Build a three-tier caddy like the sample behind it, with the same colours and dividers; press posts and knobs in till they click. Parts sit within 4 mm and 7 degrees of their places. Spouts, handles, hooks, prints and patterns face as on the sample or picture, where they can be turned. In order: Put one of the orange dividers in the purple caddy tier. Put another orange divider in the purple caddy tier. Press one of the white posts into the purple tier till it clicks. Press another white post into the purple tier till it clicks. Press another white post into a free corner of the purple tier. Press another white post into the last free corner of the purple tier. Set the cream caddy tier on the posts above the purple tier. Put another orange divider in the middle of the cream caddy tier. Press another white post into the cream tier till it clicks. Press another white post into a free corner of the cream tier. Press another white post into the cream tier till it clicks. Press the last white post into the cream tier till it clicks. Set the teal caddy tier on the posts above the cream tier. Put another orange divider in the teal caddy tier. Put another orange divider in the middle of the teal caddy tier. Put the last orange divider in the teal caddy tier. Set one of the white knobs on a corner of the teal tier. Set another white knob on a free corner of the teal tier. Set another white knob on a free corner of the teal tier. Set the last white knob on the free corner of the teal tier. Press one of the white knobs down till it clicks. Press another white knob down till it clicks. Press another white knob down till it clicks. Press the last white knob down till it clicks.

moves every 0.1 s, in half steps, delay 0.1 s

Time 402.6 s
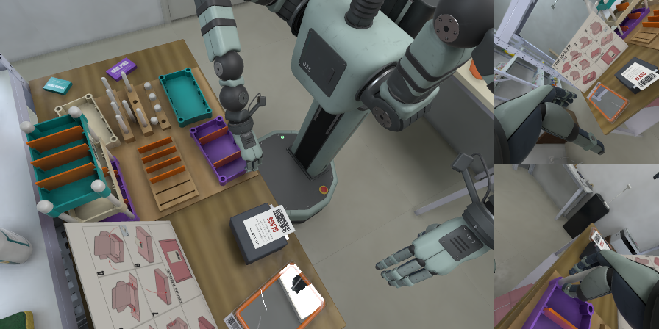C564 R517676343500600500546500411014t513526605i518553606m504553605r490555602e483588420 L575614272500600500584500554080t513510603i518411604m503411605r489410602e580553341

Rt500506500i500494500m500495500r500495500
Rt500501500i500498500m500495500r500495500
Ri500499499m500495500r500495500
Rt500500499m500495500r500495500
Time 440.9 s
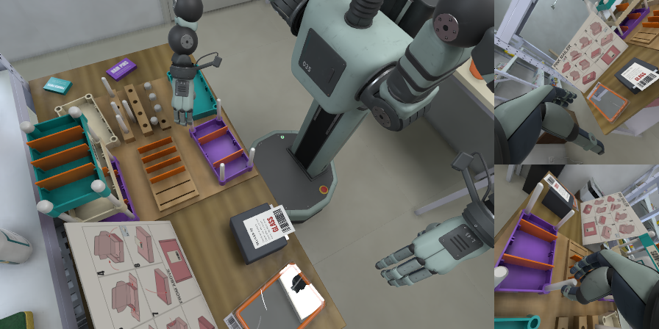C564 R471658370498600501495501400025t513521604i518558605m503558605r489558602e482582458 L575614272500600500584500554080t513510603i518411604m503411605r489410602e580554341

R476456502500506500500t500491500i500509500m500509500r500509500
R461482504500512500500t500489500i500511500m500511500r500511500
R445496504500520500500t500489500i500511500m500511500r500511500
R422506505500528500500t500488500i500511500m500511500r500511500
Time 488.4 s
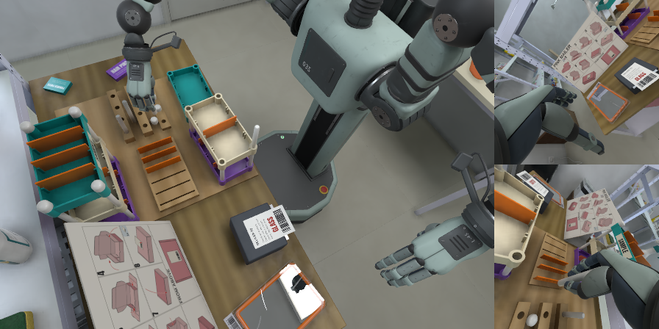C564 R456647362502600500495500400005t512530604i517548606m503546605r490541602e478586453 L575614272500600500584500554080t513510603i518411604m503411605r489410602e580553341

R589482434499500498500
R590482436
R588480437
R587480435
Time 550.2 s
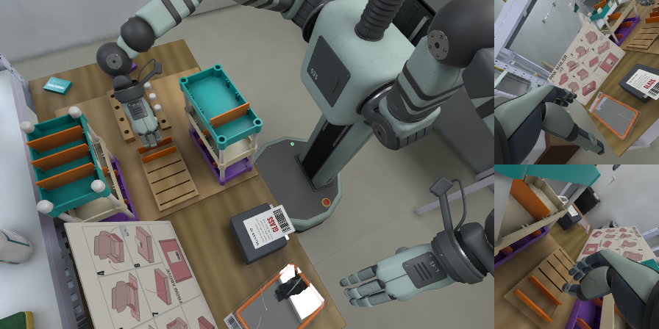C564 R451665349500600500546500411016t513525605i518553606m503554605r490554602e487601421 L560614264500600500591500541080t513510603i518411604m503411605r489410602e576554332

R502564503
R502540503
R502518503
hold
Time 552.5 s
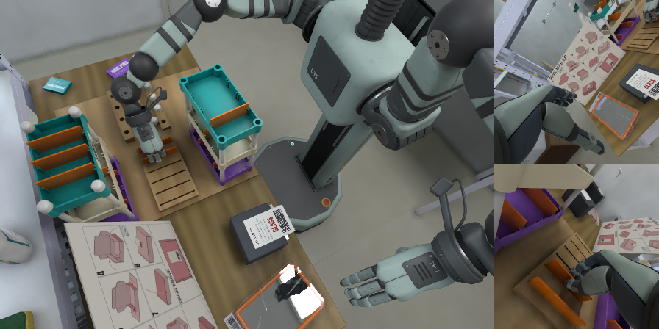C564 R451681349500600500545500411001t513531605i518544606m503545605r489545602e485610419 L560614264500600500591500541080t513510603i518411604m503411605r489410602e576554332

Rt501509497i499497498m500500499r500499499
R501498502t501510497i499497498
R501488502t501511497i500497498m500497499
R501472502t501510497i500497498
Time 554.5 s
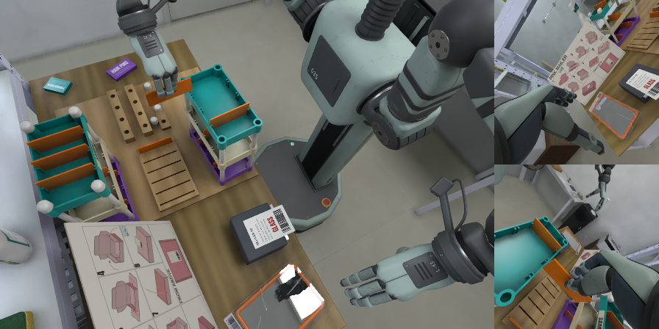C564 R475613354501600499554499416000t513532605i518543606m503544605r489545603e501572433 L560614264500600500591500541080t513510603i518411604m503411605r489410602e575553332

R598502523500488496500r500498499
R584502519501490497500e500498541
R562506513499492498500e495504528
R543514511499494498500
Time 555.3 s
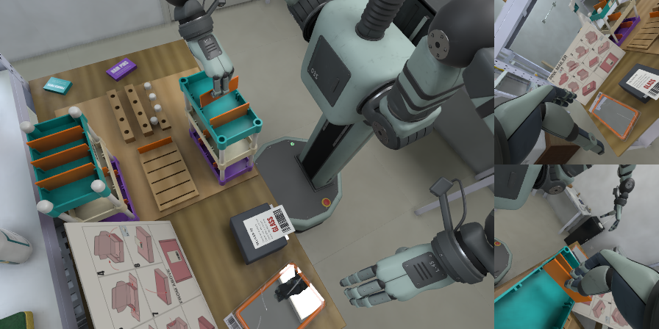C564 R495618358503600499561498421000t513532605i518543606m503544605r489544602e501572445 L560614264500600500591500541080t513510603i518411604m503411605r489410602e575553331

hold
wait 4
R501500502500502500500
R501502502498506501500
R502502503498510501500
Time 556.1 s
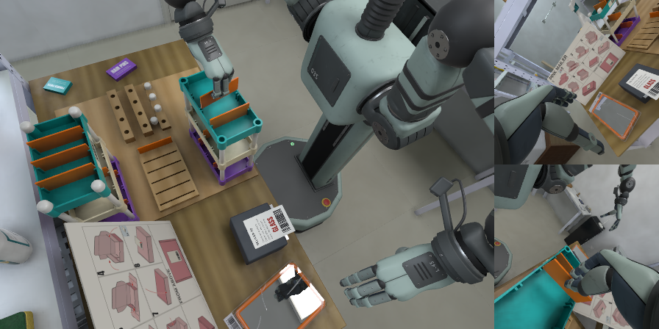C564 R495618358503600499560498420000t513532605i518543606m503544605r489544602e500572445 L560614264500600500591500541080t513510603i518411604m503411605r489410602e575553332

R502504503497512499500
R502504503497510499500
R499504503498506501500
R499500503498504501500
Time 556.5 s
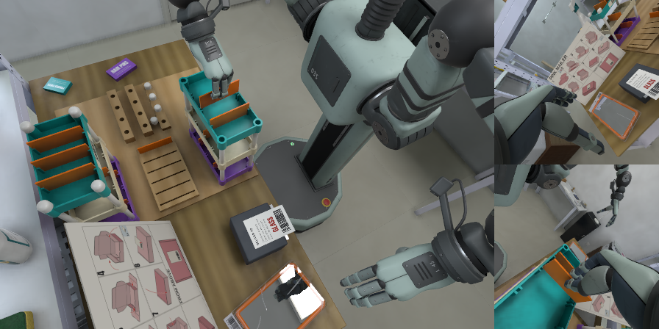C564 R495619358503600497554496416000t513532605i518543606m503544605r489544602e500573448 L560614264500600500591500541080t513510603i518411604m503411605r489410602e575553332

hold
hold
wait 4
R504500503
R504502503503500501500
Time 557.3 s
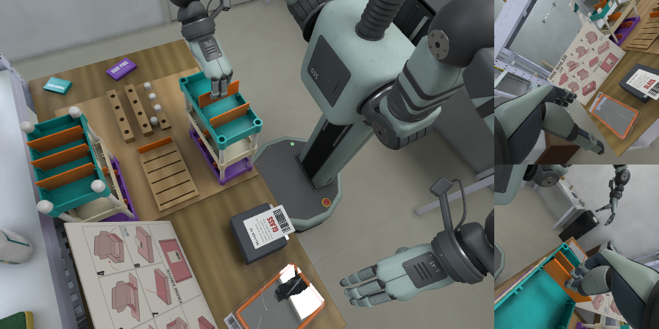C564 R495619358502600497553496415000t513532605i518543606m503544605r489544602e500573448 L560614264500600500591500541080t513510603i518411604m503411605r489410602e575553332

R503506501
R501508502
R502510503
R502512503
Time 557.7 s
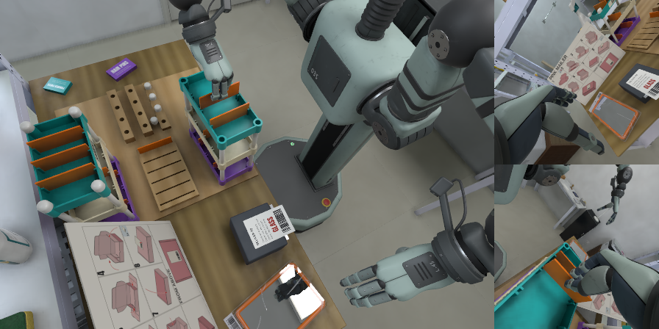C564 R495620358502600498553497415000t513532605i518543606m503544605r489544602e500573448 L560614264500600500591500541080t513510603i518411604m503411605r489410602e575553332

R501512502
R501510502
R502510503
R502510503
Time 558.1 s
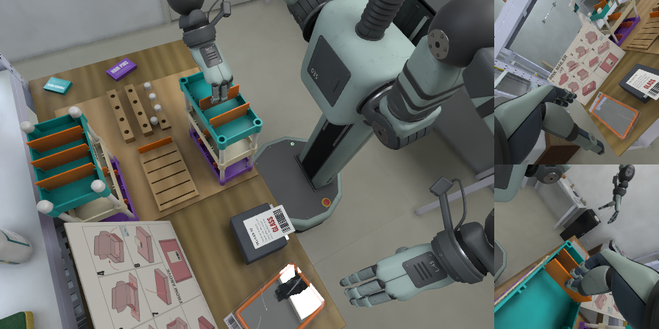C564 R495623358502600498553497415000t513532605i518543606m503544605r489544602e499574448 L560614264500600500591500541080t513510603i518411604m503411605r489410602e575553332

R503510501
R503510501
R501510502i499496498r501500500
R502506503
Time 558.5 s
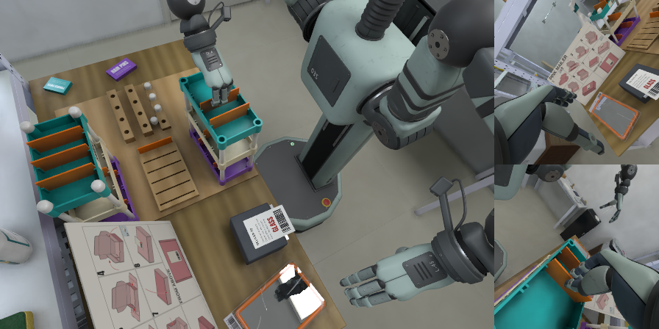C564 R495626358502600498553497415000t513532605i518543606m503544605r489544602e498574448 L560614264500600500591500541080t513510603i518411604m503411605r489410602e575553332

hold
hold
hold
Rt500506498i500498499m500499499
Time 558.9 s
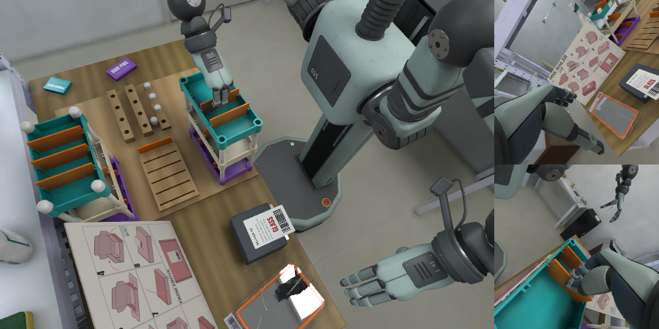C564 R495626358502600498553497415000t513532605i517543606m503544605r490545602e498574448 L560614264500600500591500541080t513510603i518411604m503411605r489410602e575553332

Rt500501500i500500501m500499500
Rt500499500m500501500r500501500
Ri500501500
Rt500499500i500501501m500502500r500502500
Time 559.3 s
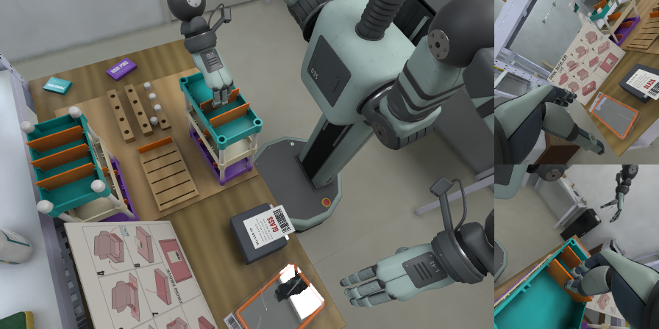C564 R495626358502600498553497415002t512530605i517544606m503545605r490545602e498574448 L560614264500600500591500541080t513510603i518411604m503411605r489410602e575553332

R501500502m500502500r500502500
Rt500496499i499504500m500505500r500505500
Rt500493499i500509500m500508500r500508500
Rt500494499i500510500m500506500
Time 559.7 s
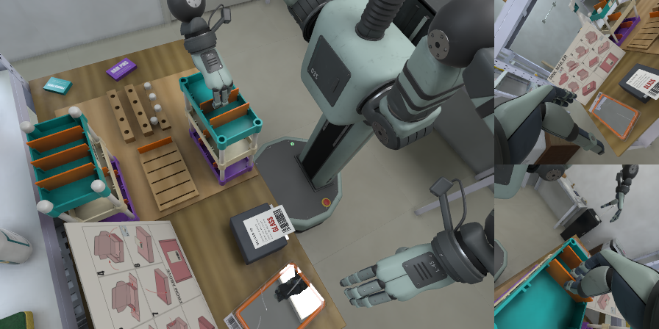C564 R495626358502600498553497415008t512527605i517547607m503550605r490550602e498575448 L560614264500600500591500541080t513510603i518411604m503411605r489410602e575553332

Rt500497500i501509500r500504500
Rt500501500i501503499
Rt500501500
R501494502
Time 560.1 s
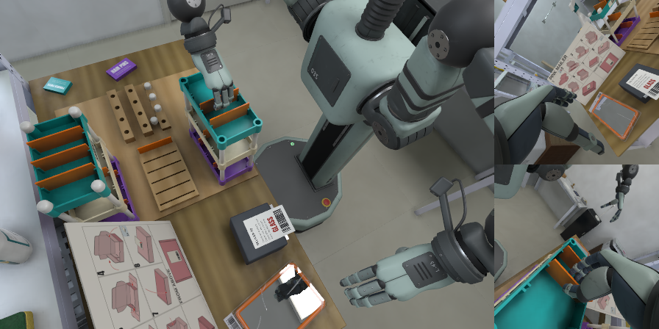C564 R495626358502600498553497415016t512525604i518554606m503553605r490554602e498575448 L560614264500600500591500541080t513510603i518411604m503411605r489410602e575553332

R501482502
R499468503
R494452501
R482456501m500501500
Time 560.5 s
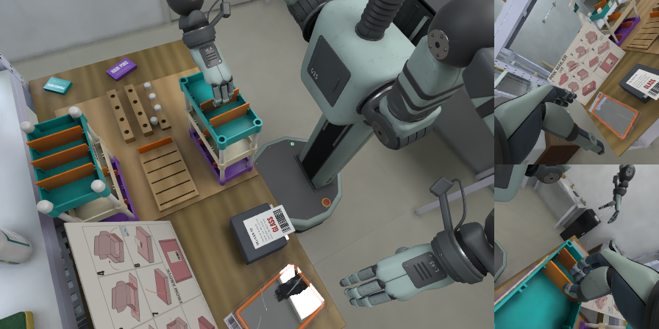C564 R494620358502600498553497415015t512525604i518554606m503553605r490554602e500573448 L560614264500600500591500541080t513510603i518411604m503411605r489410602e575553332

R462476501500502500500
R438500500501504502500
R417520499501504502500
R403530499501506502500
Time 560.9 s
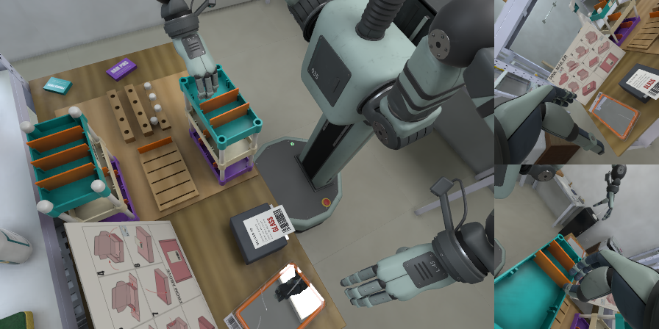C564 R482619358502600498551498414016t512525604i518554606m503554605r490554602e500573443 L560614264500600500591500541080t513510603i518411604m503411605r489410602e575553332

R400534501503506501500
R402540500501506502500
R408548499502506503500
R418560500502506503500
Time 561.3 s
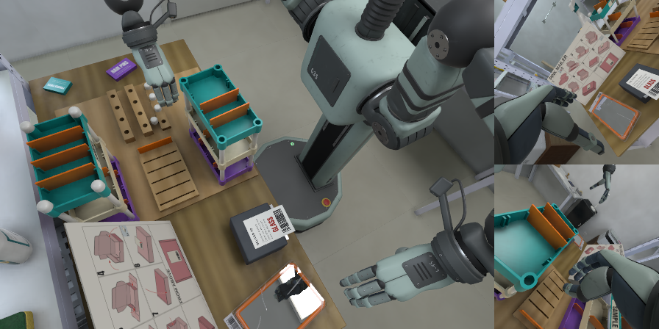C564 R461628357501600500548499412016t512525604i518554606m503554605r490554602e495580433 L560614264500600500591500541080t513510603i518411604m503411605r489410602e575553332

R429574501
R444588502500504500500
R462598501
R479602503
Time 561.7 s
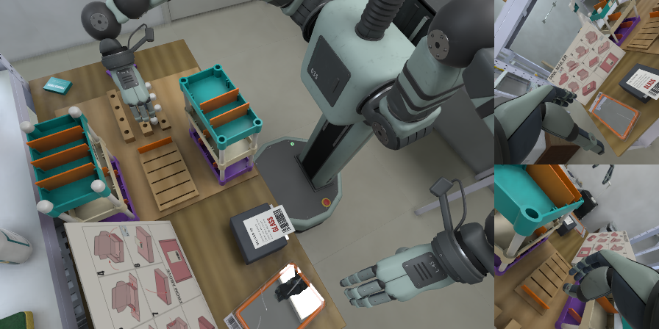C564 R448646357501600500545500411016t512525604i518554606m503554605r490554602e489592426 L560614264500600500591500541080t513510603i518411604m503411605r489410602e575553332

R492604502
R499602503
R502594503
R502576503
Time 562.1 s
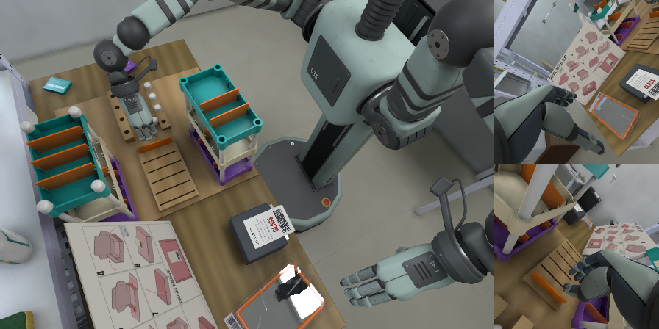C564 R447667357501600500545500411016t512525604i518554606m503554605r490554602e485602425 L560614264500600500591500541080t513510603i518411604m503411605r489410602e576553332

R502552503
R504528503
hold
hold
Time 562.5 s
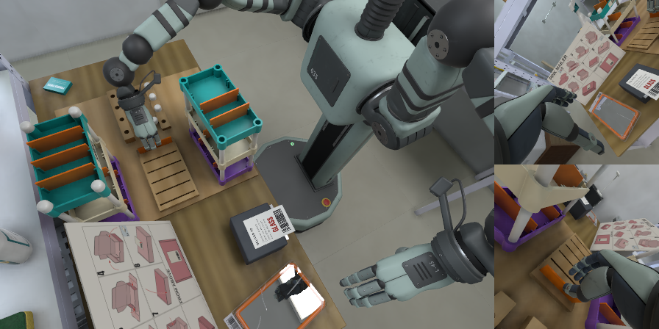C564 R447675357501600500545500411016t512525604i518554606m503554605r490554602e484606425 L560614264500600500591500541080t513510603i518411604m503411605r489410602e576553332

R501498502
hold
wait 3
R501510502
R498522501t500501500i500497499m500499500r500498500
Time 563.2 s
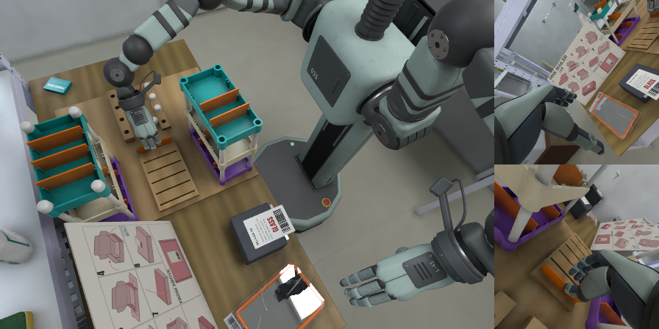C564 R447675357501600500545500411016t512525604i518554606m503554605r490554602e484606425 L560614264500600500591500541080t513510603i518411604m503411605r489410602e575553332

R498530501501498502500i500498499m500498500r500497500
R500528500t501504499i500497499m500499500
R503516501t500501500i500500501
Rt500499500i500502500
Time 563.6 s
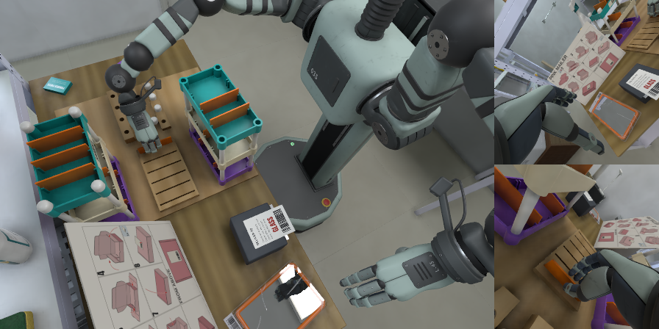C564 R446681357500600501546501411012t513527604i518551605m503553605r490551602e484610423 L560614264500600500591500541080t513510603i518411604m503411605r489410602e575553332

Rt500503500i500499500m500499500
Rt500500501r500498500
Rt500503500i500496500m500496500r500495500
R501500502t500504500i500496500m500496500r500495500
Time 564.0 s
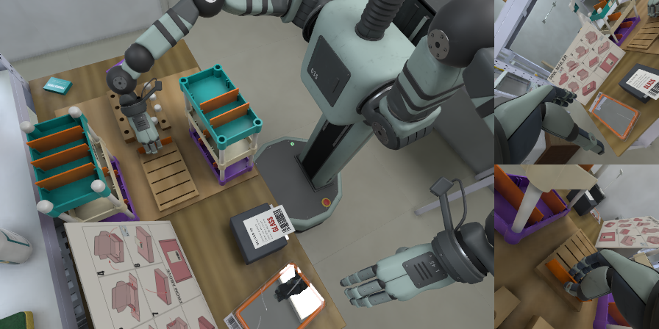C564 R446681357500600500546501411010t513528604i518550605m503552605r490550602e484610423 L560614264500600500591500541080t513510603i518411604m503411605r489410602e575553332

Rt500505500i500496500m500496500r500494500
Rt500504500i500496500m500496500r500495500
Rt500504500i500496500m500496500
Rt500499500i500496500m500495500r500500499
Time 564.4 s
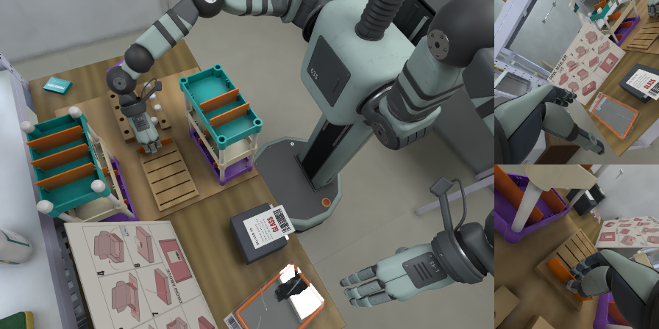C564 R446681357500600500546500411002t513531605i518545605m503546605r490544603e484610423 L560614264500600500591500541080t513510603i518411604m503411605r489410602e575553332

Rt500501499m500497500r500498499
Rt500506498i499499499m501500500
Rt501510497i499498499r500499499
R502496503m500501499r500499499
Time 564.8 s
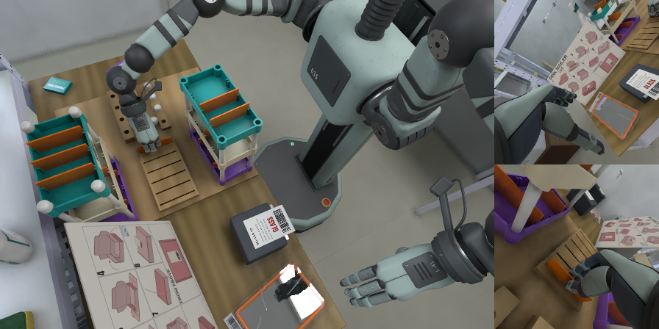C564 R446681357500600501546501411001t513531605i518544605m503544605r489543602e484610423 L560614264500600500591500541080t513510603i518411604m503411605r489410602e575553332

R502486503i500497499m500499499r500498499
R501472502m500498499r500498499
R503446501
R503422501
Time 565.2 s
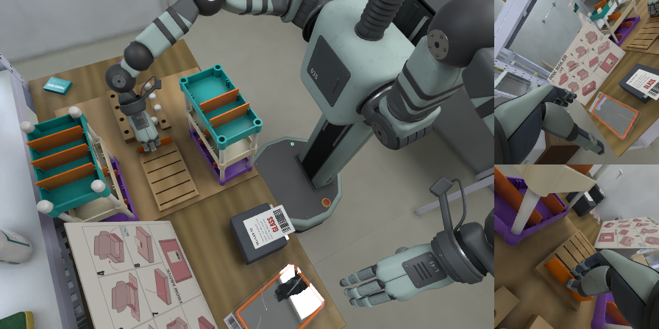C564 R446676357500600501546501411000t513533604i518545605m504545605r489544602e484606424 L560614264500600500591500541080t513510603i518411604m503411605r489410602e576553332

R501404502i500496498
R501394502
R501390502
R501390502
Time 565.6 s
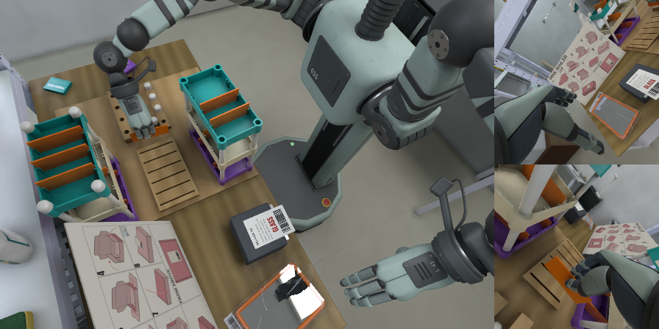C564 R446657357500600500546500411000t513533604i518545605m504545605r489543602e487596425 L560614264500600500591500541080t513510603i518411604m503411605r489410602e576553332

R501390502e519472480
R504390503e520474475
R509392504e521474477
R517394506e522468486
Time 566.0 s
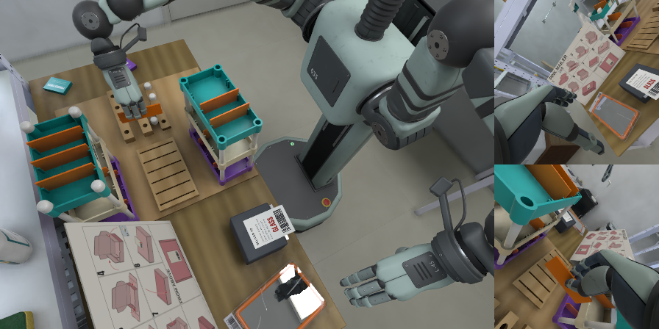C564 R447631357500600500546500411000t513533604i518545605m504545605r489543602e492589422 L560614264500600500591500541080t513510603i518411604m503411605r489410602e576553332

R539406512499498498500e525456507
R559420520499494498500
R582444527499490498500
R597466530499486498500
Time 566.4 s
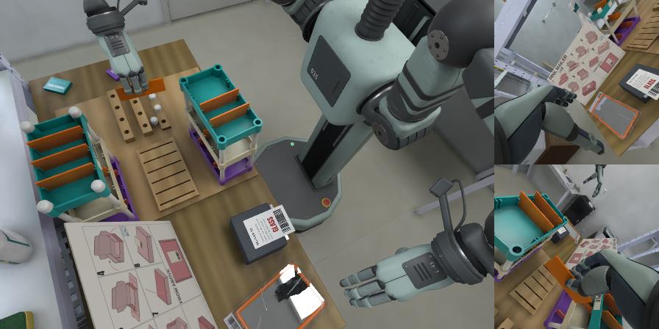C564 R456616359501600500548500413000t513533604i518545605m504545605r489543602e498577428 L560614263500600500591500541080t513510603i518411604m503411605r489410602e575553332

R604484531498486497500
R604496531498486497500
R596500529499488498500
R583502525499490498500
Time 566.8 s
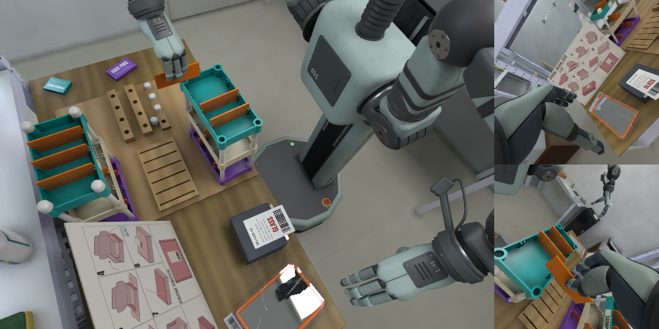C564 R477613365502600499557498418000t513533604i518545605m504545605r489543602e502571445 L560614264500600500591500541080t513510603i518411604m503411605r489410602e575553331

R561506519501492497500
R541514511501494497500t500507498i499495498
R522520506
R509522504
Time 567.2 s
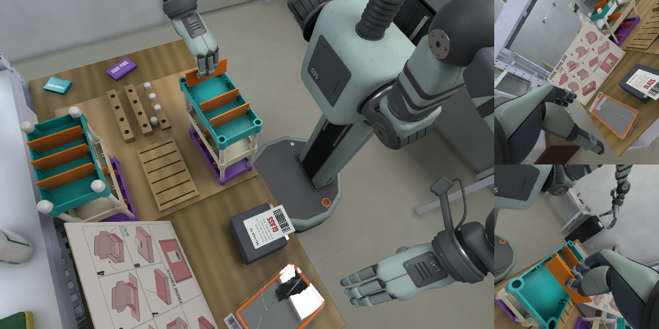C564 R489615368503600499561498421000t513533604i518545605m504545605r489543602e502571452 L560614264500600500591500541080t513510603i518411604m503411605r489410602e575553331

R504514503
hold
R501500502
hold
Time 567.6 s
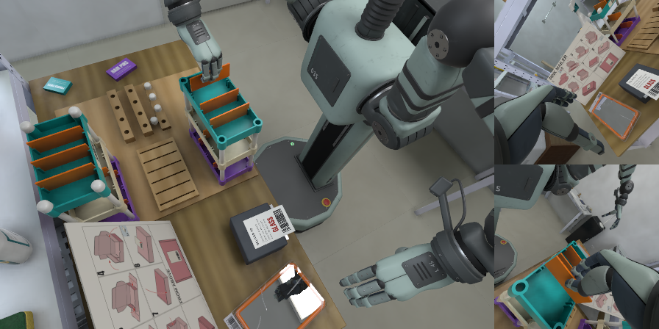C564 R489618369503600499561498421000t513533604i518545605m504545605r489543602e502571452 L560614264500600500591500541080t513510603i518411604m503411605r489410602e575553332

hold
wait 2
R500504500
R498510497503500501500
R498514497
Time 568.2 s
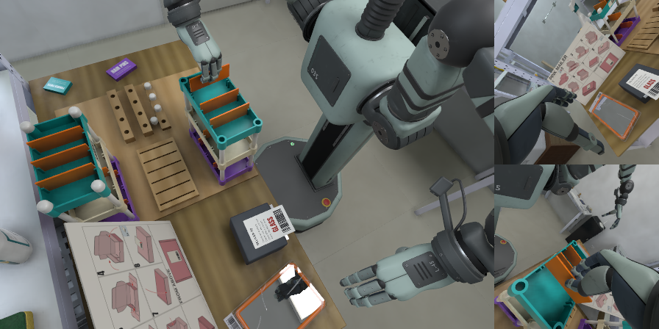C564 R488619368503600500561498421000t513533604i518545605m504545605r489543602e501572451 L560614264500600500591500541080t513510603i518411604m503411605r489410602e575553332

R498512497504500500500
R499506498
hold
R501500502
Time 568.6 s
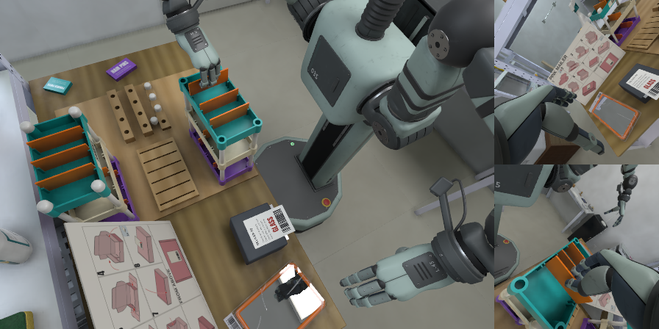C564 R488620367503600502561500421000t513533604i518545605m504545605r489543602e501572449 L560614264500600500591500541080t513510603i518411604m503411605r489410602e575553332

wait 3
Rt499506498r501499500
hold
hold
R502498503
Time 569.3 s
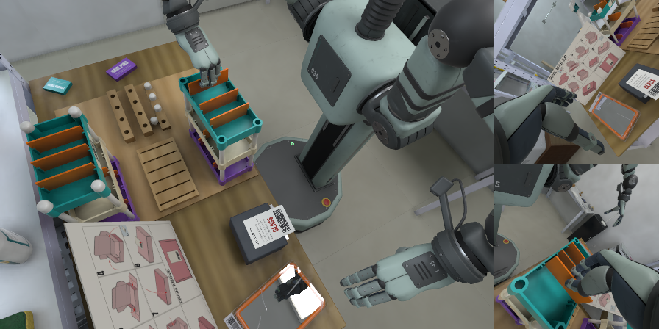C564 R488620367503600502561500421000t513533604i518545605m504545605r490543602e501572449 L560614264500600500591500541080t513510603i518411604m503411605r489410602e575553331

R500498504499500498500
R501498506
R502500503
R504504503
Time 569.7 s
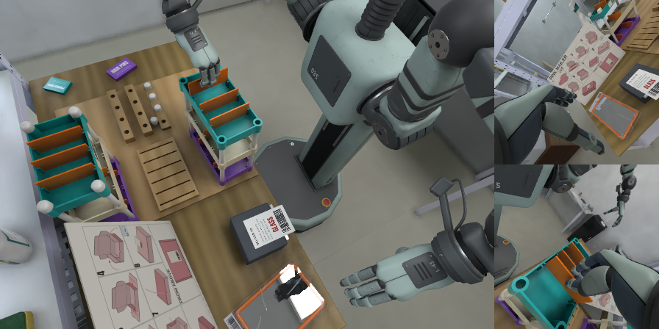C564 R488620368504600502561499421000t513533604i518545605m504545605r490543602e501572450 L560614264500600500591500541080t513510603i518411604m503411605r489410602e575553331

R503508501
R501510502
R501512502
R501512502
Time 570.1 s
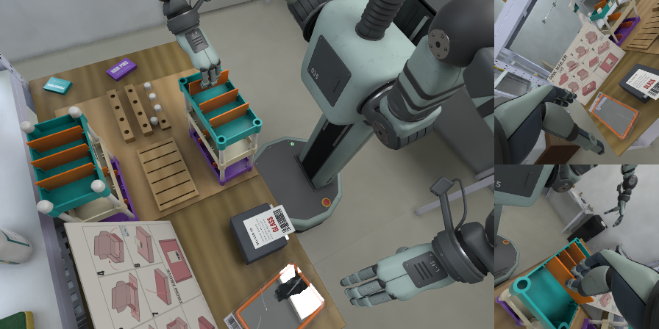C564 R488622368504600502561499421000t513533604i518545605m504545605r490543602e500572450 L560614264500600500591500541080t513510603i518411604m503411605r489410602e575553332

R501512502e490512499
R501512502
R501512502
R501498502
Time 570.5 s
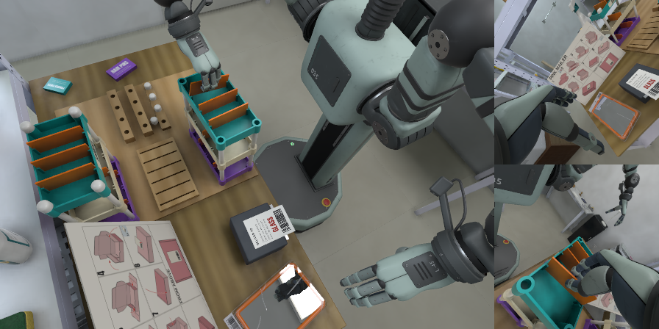C564 R488624368504600502561499421000t513533604i518545605m504545605r490543602e499574450 L560614264500600500591500541080t513510603i518411604m503411605r489410602e575554332

hold
hold
hold
hold
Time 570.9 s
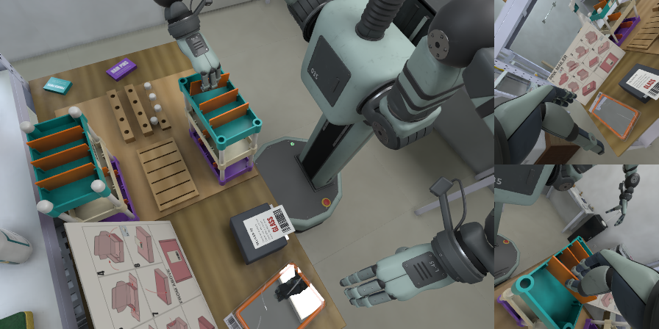C564 R488624368504600502561499421000t513533604i518545605m504545605r490543602e499574450 L560614264500600500591500541080t513510603i518411604m503411605r489410602e575554332

hold
R501488502
R498476501
R501470502498498501500
R504472503
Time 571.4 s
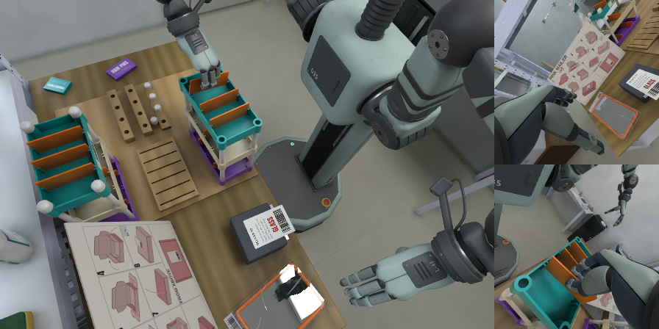C564 R488621368504600502561499421000t512533604i518545605m504545605r490543602e500573450 L560614264500600500591500541080t513510603i518411604m503411605r489410602e575554332

R502482503
hold
R501498502
hold
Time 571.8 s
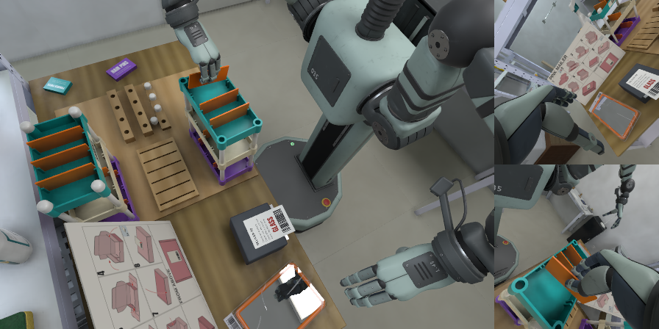C564 R488618368503600501562499421000t512533604i518545605m504545605r490543602e501572450 L560614264500600500591500541080t513510603i518411604m503411605r489410602e575554332

hold
hold
hold
R499500503502500495500
R497500504501500490500
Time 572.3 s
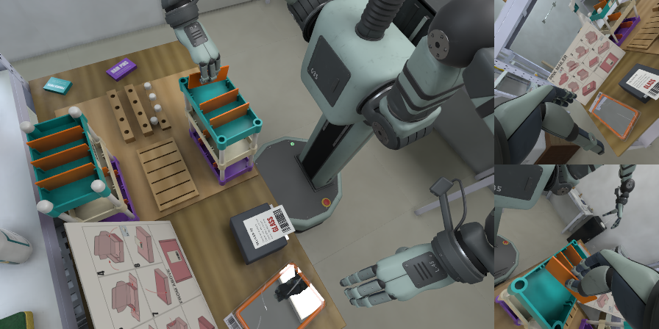C564 R488618368506600502562498421000t512533604i518545605m504545605r490543602e501572450 L560614264500600500591500541080t513510603i518411604m503411605r489410602e575554332

R496500505504500486500
R495500507505502484500
R493500508506502483500
R494500506505500484500
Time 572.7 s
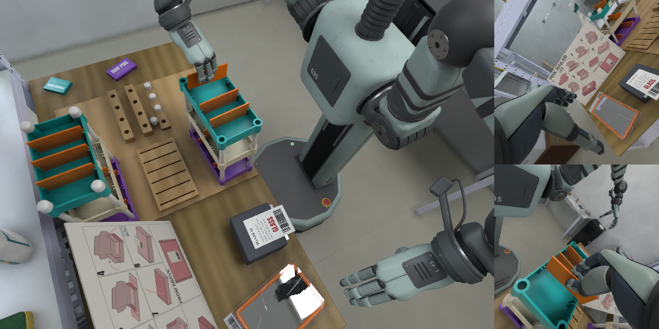C564 R487618369516599505561494421000t512533604i518545605m504545605r490543602e498574448 L560614264500600500591500541080t513510603i518411604m503411605r489410602e575554332

R496500505503500485500
R497500504502500487500
R498498505
hold
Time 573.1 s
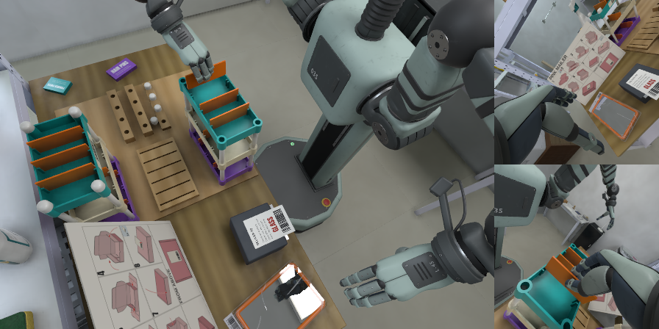C564 R486618370525597507560490421000t512533604i518545605m504545605r490543602e496577446 L560614264500600500591500541080t513510603i518411604m503411605r489410602e575554332

Rt501507498i500496499
hold
hold
hold
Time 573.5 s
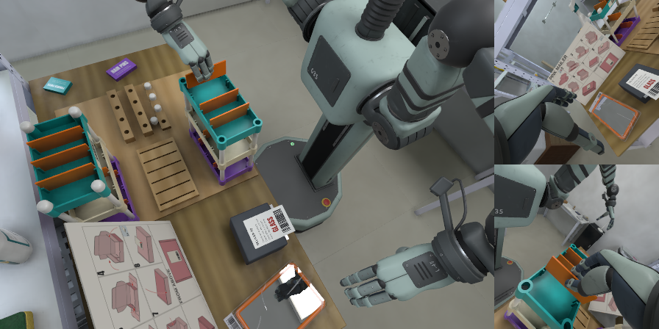C564 R486618370524597507560490421000t513533605i518545605m504545605r490543602e496577446 L560614264500600500591500541080t513510603i518411604m503411605r489410602e575554332

hold
R503500501
R503502501502500499500
R503506501
R501508502
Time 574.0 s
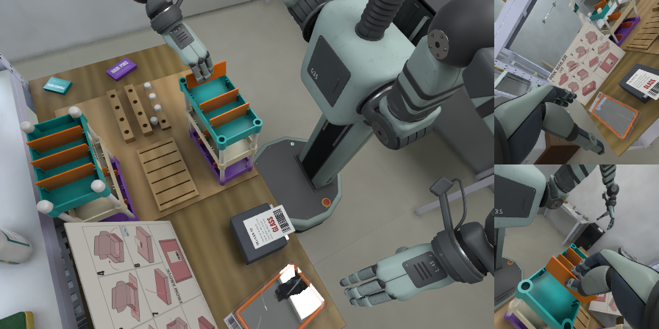C564 R486619369525597507560491421000t513533605i518545605m504545605r490543602e496577446 L560614264500600500591500541080t513510603i518411604m503411605r489410602e575554332

R501510502
R502510503
R502512503
R501510502
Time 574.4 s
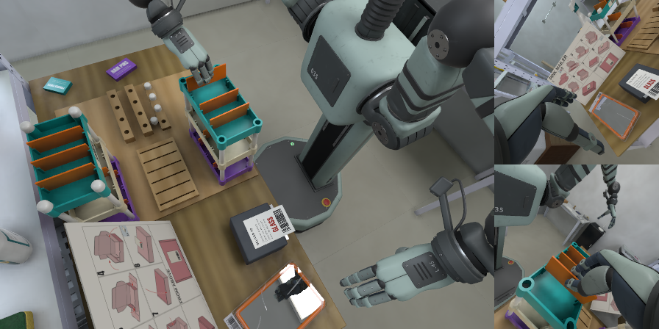C564 R486621370525597507560491421000t513533605i518545605m504545605r490543602e496578446 L560614264500600500591500541080t513510603i518411604m503411605r489410602e575554332

R501510502
R503510501
R501512502
R501512502
